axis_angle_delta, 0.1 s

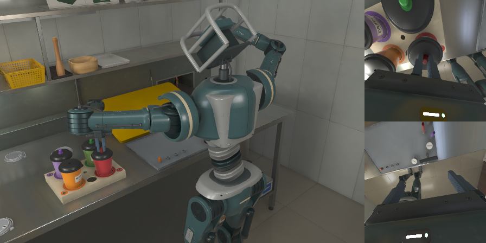R 398 -339 435, 0 0 -100, 0 -100 0, 110. L 435 350 163, 1 0 -100, -49 -87 -1, 13. Base. Camera -814 840 902, 72 -55 -43, -61 -79 -2

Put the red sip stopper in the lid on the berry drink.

right position: 0.2 0.1 0.0; rotation: -0.47 0.88 -0.01 0.2
left position: -0.1 0.1 -1.9; rotation: -0.19 0.98 -0.08 0.6; gripper: 0.9
base: 0.0 0.0 0.0
